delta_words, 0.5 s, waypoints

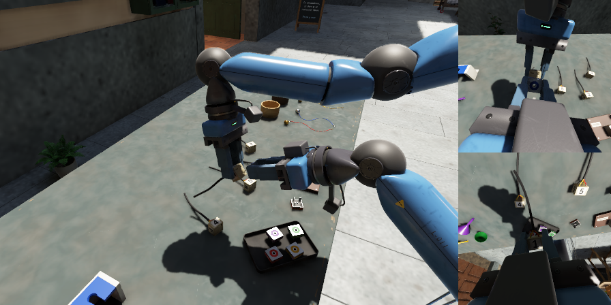R 14 387 475, 18 95 -27, 58 12 81, 30. L 66 354 439, -74 46 50, 61 12 78, 28. Camera 550, 1 58 81, 100 -1 0

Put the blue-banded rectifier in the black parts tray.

R left 7 down 6 away 8 tipaway 2 ccw 2 tipleft 3 close 14 L right 7 down 54 near 37 tipnear 12 cw 8 tipright 14 close 12
